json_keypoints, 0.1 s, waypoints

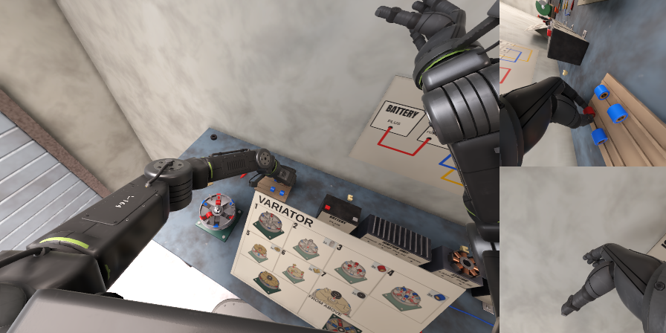R 540 -183 587, 77 61 17, 61 -79 4, 81, tips 13 -10 103, 18 89 104, 3 90 105, -11 90 102, -24 88 86. L 572 -82 29, 42 -16 -89, 34 94 0, 5, tips 12 -26 105, 13 -50 106, 5 -37 62, -8 -33 55, -18 -32 50. Base. Camera 130 8 673, 62 8 -78, 12 -99 0
{"right": {"points": [447.7, -256.6, 566.7, 509.6, -143.8, 585.5, 571.3, -223.1, 589.3], "thumb": [12.5, -10.3, 103.3], "index": [17.8, 89.0, 104.3], "middle": [3.3, 89.6, 105.3], "ring": [-10.6, 89.9, 102.2], "little": [-23.7, 87.9, 85.8]}, "left": {"points": [520.8, -63.6, 136.1, 576.0, -70.5, 29.0, 567.5, -94.2, 29.1], "thumb": [12.2, -25.8, 105.4], "index": [13.1, -50.4, 106.4], "middle": [5.3, -36.8, 62.0], "ring": [-8.3, -33.4, 55.0], "little": [-18.1, -32.5, 49.9]}, "base": [0.0, 0.0, 0.000]}

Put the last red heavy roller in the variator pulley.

{"right": {"points": [448.1, -256.7, 566.6, 510.0, -143.8, 585.3, 571.7, -223.1, 589.2]}, "left": {"points": [520.1, -63.0, 138.8, 574.5, -72.0, 31.7, 567.6, -90.8, 31.7], "thumb": [13.3, -28.3, 104.0], "index": [13.6, -47.5, 105.7], "middle": [5.2, -36.4, 60.8], "ring": [-8.3, -33.5, 54.3], "little": [-17.7, -32.5, 49.5]}}
